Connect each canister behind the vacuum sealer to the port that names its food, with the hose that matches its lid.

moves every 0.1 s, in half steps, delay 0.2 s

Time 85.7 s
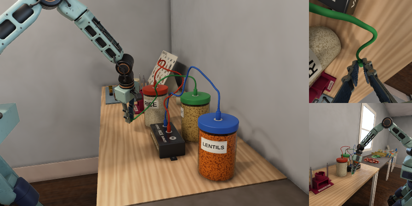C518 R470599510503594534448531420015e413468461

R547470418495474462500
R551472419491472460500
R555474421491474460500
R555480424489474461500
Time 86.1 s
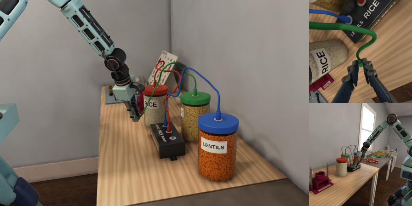C518 R479591492523591534476539411015e411461446

R560482424486474461500
R562486428484476460500
R564490431484476460500
R566496437481478461500
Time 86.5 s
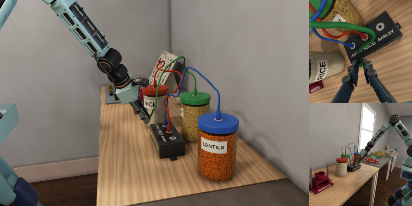C518 R492587475543585532505533406015e413461426

R562502446480480463500
R550510460479482464500
R538516472480484467500
R523516486485488475500
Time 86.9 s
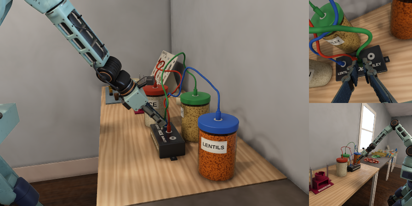C518 R506586462561574528528514405015e418469409

R510512495490494485500
hold
R500502500498498499500
hold
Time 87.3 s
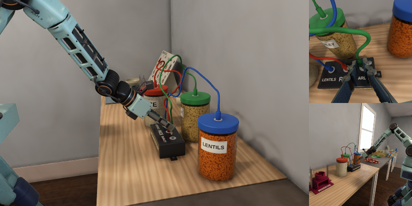C518 R510589459570566527536499407015e421474405

hold
hold
hold
hold
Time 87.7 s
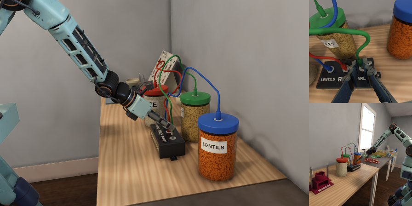C518 R510589459570566527537499407015e421475405

R500508500
R502514501
R503516502501500498500
R502514501
R501514498
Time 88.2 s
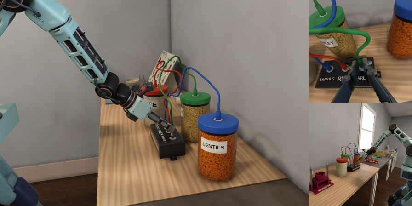C518 R510591460570566527537499407015e422477404

R501514498e507514492
R500512500e506512494
R500510500e505508496
R500510500e503506499
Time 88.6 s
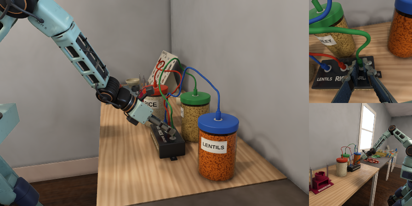C518 R511594460571565527537499407015e424480403

Re502502501
hold
hold
R497514501500500504500
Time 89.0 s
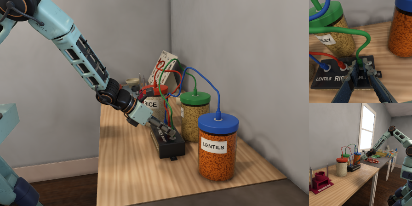C518 R511595460571565527537499407015e424480402

R497524501499500506500
R496532500498500508500
R496538500498500511500
R494538499
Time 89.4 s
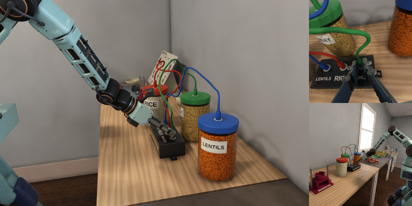C518 R511596460570566527537499407015e425481403

R494538499
hold
hold
R496528500499500509500
